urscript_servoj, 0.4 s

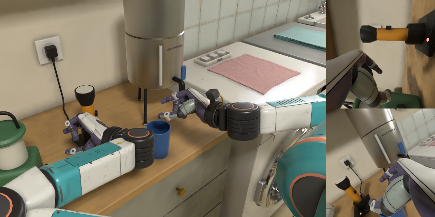R joints 115 3 -90 107 -155 56 -24, 490 313 169, 6 93 -36, 99 -2 11, 26, tips 15 17 122, 15 78 123, 7 37 87, -8 31 78, -18 32 70. L joints 49 105 -40 139 14 -101 54, 408 556 111, -6 87 -48, -82 -32 -47, 23, tips 15 -18 122, 15 -77 123, 6 -37 87, -8 -31 78, -18 -32 70. Torso joints 197. Camera -166 275 581, 84 5 -53, 6 -100 0
servoj([1.9991, 0.0532, -1.5621, 1.8749, -2.7037, 0.9753, -0.4167]) # right
rq_move(185) # right
set_thumb([0.015, 0.017, 0.122]) # right
set_index([0.015, 0.078, 0.123]) # right
set_middle([0.007, 0.037, 0.087]) # right
set_ring([-0.008, 0.031, 0.078]) # right
set_little([-0.018, 0.032, 0.070]) # right
servoj([0.8590, 1.8358, -0.6956, 2.4262, 0.2502, -1.7625, 0.9445]) # left
rq_move(191) # left
set_thumb([0.015, -0.018, 0.122]) # left
set_index([0.015, -0.077, 0.123]) # left
set_middle([0.006, -0.037, 0.087]) # left
set_ring([-0.008, -0.031, 0.078]) # left
set_little([-0.018, -0.032, 0.070]) # left
set_torso([0.197])

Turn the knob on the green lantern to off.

halt
